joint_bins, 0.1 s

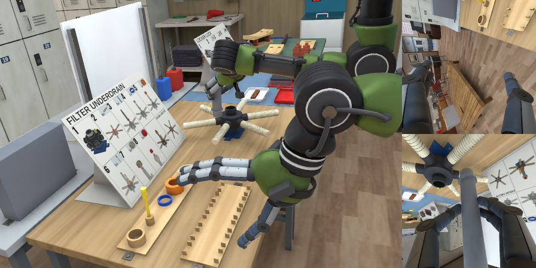R joints 4 -8 108 -57 -96 -39, 472 -406 200, 51 -50 -70, 72 70 3, 24, tips 0 -19 144, 12 22 146, -12 20 146. L joints 1 -40 141 0 -84 -1, 355 224 246, 83 1 -56, -56 0 -83, 126, tips 0 75 145, 12 -74 147, -12 -74 147. Torso joints 754. Base. Camera 257 630 590, 24 -86 -45, -97 -22 -10

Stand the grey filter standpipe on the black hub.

138 132 125 128 127 125 18 128 128 128 128 128 128 128 128 128 128 128 128 128 128 128 255 128 128 128 128 128 128 128 128 128 128 128 128 128
